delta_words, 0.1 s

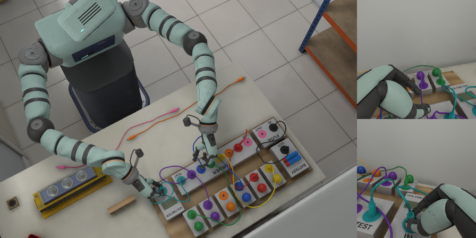R -77 1277 273, 63 77 14, 34 -11 -93, 0, tips 12 30 105, 14 48 104, 6 37 53. L 53 1192 345, -48 78 -41, -65 0 76, 11, tips 13 -23 104, 13 -56 105, 5 -37 63. Base. Camera 2180, -1 92 39, 100 1 0

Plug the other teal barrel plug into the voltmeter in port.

R down 7 near 2 tipaway 0 close 1t502522491i504483492m500500500 L right 1 near 1 tipaway 0 open 1t500500500i500500500m500500500 B500500500
